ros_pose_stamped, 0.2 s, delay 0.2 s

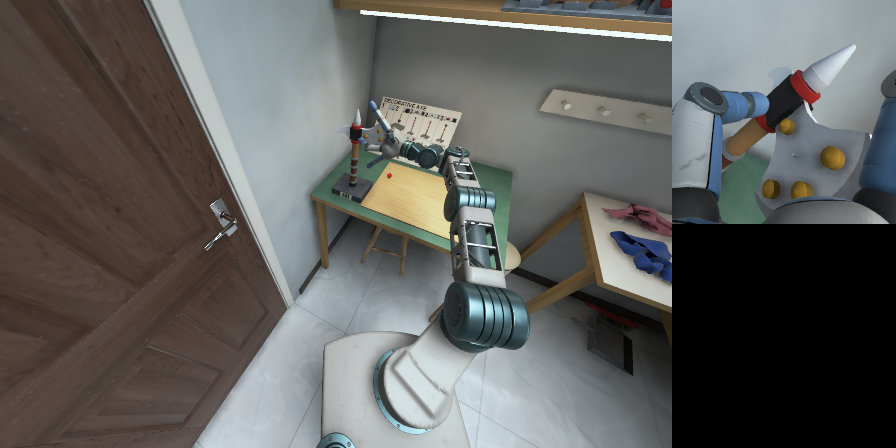R 848 38 306, 64 76 -9, 76 -65 0, 46, tips 0 -32 157, 124 0 138, 0 32 157, -124 0 138. Base. Camera 17 163 765, 64 0 -77, 0 -100 0
pose: {position: {x: 0.8483, y: 0.0380, z: 0.3056}, orientation: {x: -0.670, y: -0.310, z: -0.612, w: 0.284}}
gripper: {position: 0.0457}
thumb: {thumb_x: 0.0000, thumb_y: -0.0324, thumb_z: 0.1574}
index: {index_x: 0.1240, index_y: 0.0000, index_z: 0.1381}
middle: {middle_x: 0.0000, middle_y: 0.0323, middle_z: 0.1574}
ring: {ring_x: -0.1239, ring_y: 0.0000, ring_z: 0.1383}
base: {forward: 0.0000, left: 0.0000, turn_left: 0.000}

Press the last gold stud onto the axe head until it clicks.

pose: {position: {x: 0.8490, y: 0.0405, z: 0.3056}, orientation: {x: -0.669, y: -0.311, z: -0.612, w: 0.285}}
gripper: {position: 0.0331}
thumb: {thumb_x: 0.0000, thumb_y: -0.0234, thumb_z: 0.1574}
index: {index_x: 0.1246, index_y: 0.0000, index_z: 0.1384}
middle: {middle_x: 0.0000, middle_y: 0.0233, middle_z: 0.1574}
ring: {ring_x: -0.1237, ring_y: 0.0000, ring_z: 0.1383}
